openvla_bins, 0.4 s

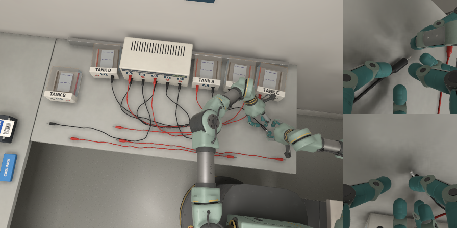R 476 76 1218, -5 -9 99, -92 -38 -8, 26, tips 0 -21 147, 18 11 147, -18 11 147. L 425 39 1233, 51 64 58, 53 30 -79, 25, tips 0 20 147, 18 -10 147, -18 -11 147. Base. Camera 1242, 0 -25 -97

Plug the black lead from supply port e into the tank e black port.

128 129 139 127 128 129 46 128 128 128 128 128 128 128 128 128 134 136 135 128 129 127 46 128 128 128 128 128 128 128 128 128 128 128 128
